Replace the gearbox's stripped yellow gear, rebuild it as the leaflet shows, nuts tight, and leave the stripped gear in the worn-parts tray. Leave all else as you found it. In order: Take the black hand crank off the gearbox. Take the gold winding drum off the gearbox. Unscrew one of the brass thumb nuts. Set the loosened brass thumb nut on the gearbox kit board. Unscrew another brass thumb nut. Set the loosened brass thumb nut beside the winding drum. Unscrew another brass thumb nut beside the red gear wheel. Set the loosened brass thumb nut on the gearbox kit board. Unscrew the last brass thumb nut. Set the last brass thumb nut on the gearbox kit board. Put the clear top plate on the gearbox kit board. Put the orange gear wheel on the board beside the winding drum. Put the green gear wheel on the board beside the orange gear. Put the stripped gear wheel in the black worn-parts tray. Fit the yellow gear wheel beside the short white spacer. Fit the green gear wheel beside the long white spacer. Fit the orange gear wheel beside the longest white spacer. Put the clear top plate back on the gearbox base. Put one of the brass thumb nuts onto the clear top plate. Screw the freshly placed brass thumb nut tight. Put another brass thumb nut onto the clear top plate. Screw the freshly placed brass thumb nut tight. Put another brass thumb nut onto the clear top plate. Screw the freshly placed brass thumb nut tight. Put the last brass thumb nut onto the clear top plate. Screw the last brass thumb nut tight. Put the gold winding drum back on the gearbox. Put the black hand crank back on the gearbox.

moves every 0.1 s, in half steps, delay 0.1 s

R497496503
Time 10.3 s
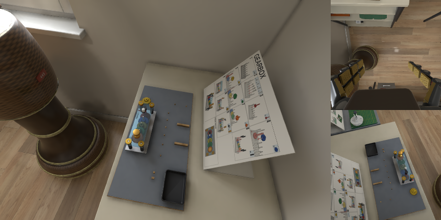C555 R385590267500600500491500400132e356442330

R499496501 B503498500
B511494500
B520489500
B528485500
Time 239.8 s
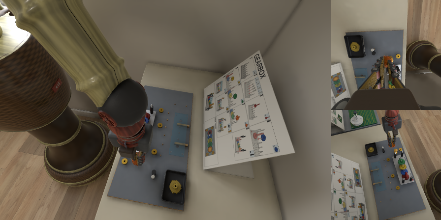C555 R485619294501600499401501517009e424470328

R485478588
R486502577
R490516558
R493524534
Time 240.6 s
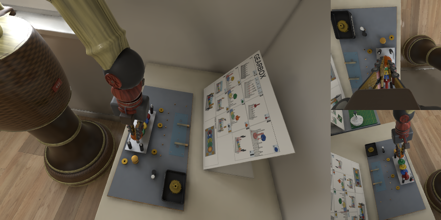C555 R482624312500600500401500517009e426469337

hold
hold
hold
hold
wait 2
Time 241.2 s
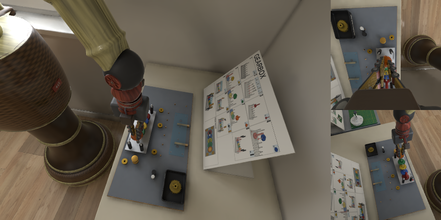C555 R482624312500600500401500517009e426469336

R499498501
R499502501
R499506501500498500500
R497506500
R496506501
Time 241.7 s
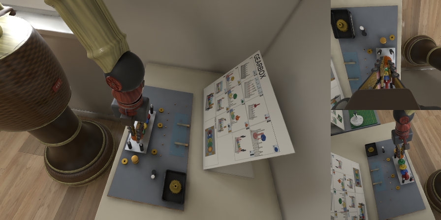C555 R482626312500600500401500516009e427470336

R497508503
R497508503
R499508501
R499506501
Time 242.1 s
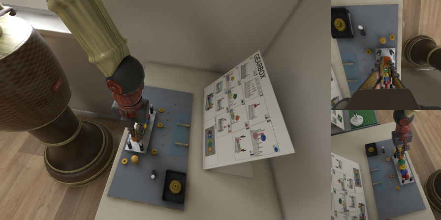C555 R482628312500600500401500516009e428472336

R499506501
R499506501
R499504501
hold
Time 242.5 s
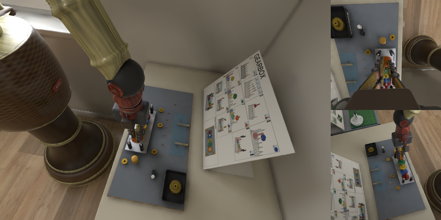C555 R482630312500600500401500516009e428473335

hold
R499498501500500500512
hold
hold
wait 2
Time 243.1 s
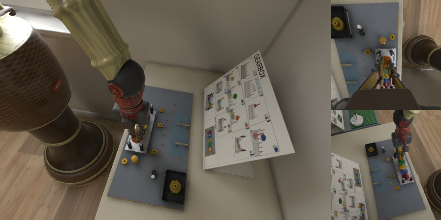C555 R482630312500600500401500516013e428474335

hold
hold
hold
hold
hold
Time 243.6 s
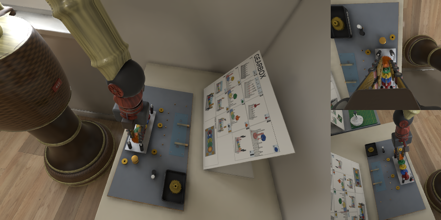C555 R482630312500600500401500516022e428473335

hold
hold
R497498500
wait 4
R499486501
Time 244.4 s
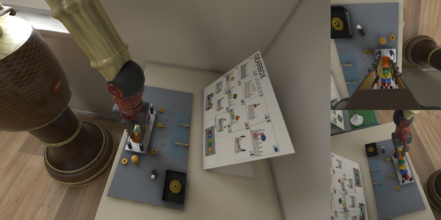C555 R482630312500600500401500516022e428474335

R499474501
R499456501
R499448501500500500540
R505458503500500500540
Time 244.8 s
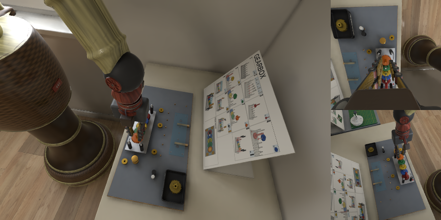C555 R482622312500600500401500516022e425468337

R517476507500500500540
R536492510501500501540
R559500515500500500540
R580514520500500500540
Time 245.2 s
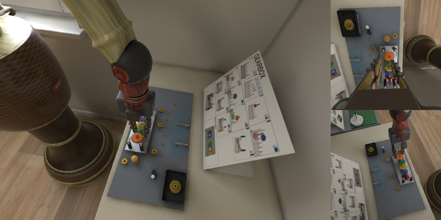C555 R490620313500600500401500516037e428470338

R595526525500500500535
R603544528
R603554528
R586556525
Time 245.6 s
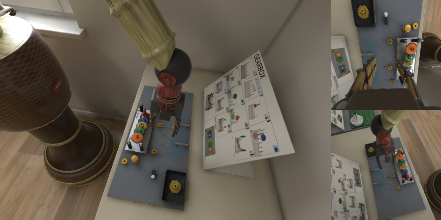C555 R512629319498600500401498516072e442486341

R567548518
R543530512499502496500
R524514508
R508504503
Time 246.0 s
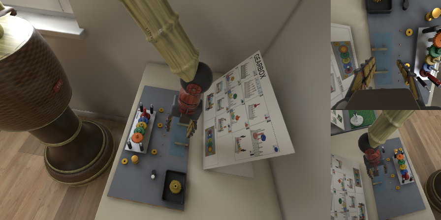C555 R524638322499600500401499517072e448497343

hold
hold
hold
hold
R499500499
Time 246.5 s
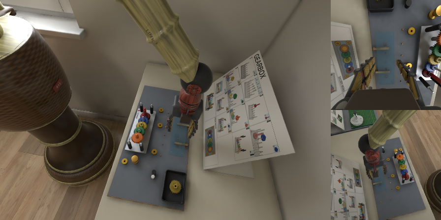C555 R524638322500600500401500517072e449497343

R499506499
R497514500
R499520501
R499516501
